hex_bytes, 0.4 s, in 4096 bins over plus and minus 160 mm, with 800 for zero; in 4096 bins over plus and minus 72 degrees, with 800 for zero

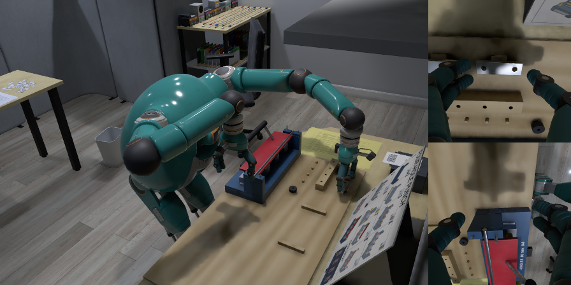R 16 691 963, 0 100 0, -84 0 54, 90, tips 0 -54 145, 12 53 147, -12 53 147. L 384 801 1027, 0 100 0, -56 0 -83, 71, tips 0 45 145, 12 -43 147, -12 -43 147. Base. Camera 852, -4 52 86, 100 7 0

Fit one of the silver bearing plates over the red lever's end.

8008008008008008004828008008008008008008008008007FB7FB9068008008006DD800800800800800800800800800800800800
